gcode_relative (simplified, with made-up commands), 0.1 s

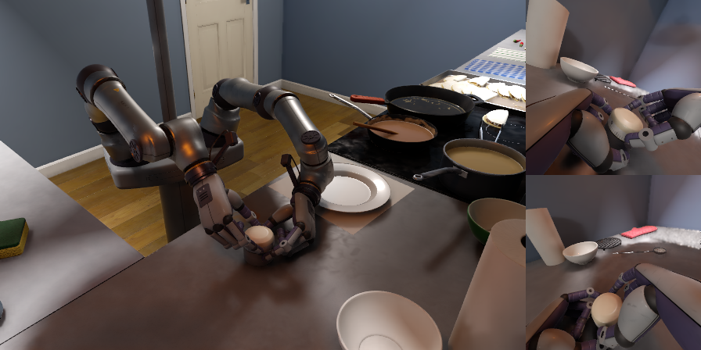R 767 -59 51, 29 57 -77, 86 -51 -6, 32, tips 17 13 137, 26 88 139, 5 37 98, -11 30 88. L 773 -42 18, 1 -89 -46, -99 5 -12, 28, tips 17 -15 137, 26 -86 138, 6 -32 79, -11 -28 71. Camera 1311 -328 564, -76 40 -52, 47 88 0

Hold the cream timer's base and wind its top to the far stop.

T1 G91 G1 X0.3 Y0.7 Z0.2 A-0.2 B0.0 C-1.5 S18.1
T1 M100 (thumb) 0.9 16.2 -2.0
T1 M100 (index) -1.0 -18.4 -3.0
T1 M100 (middle) 0.0 -1.1 -3.2
T1 M100 (ring) 0.0 -0.1 -2.2
T2 G91 G1 X0.0 Y0.1 Z0.0 A0.0 B0.0 C0.0 S12.6
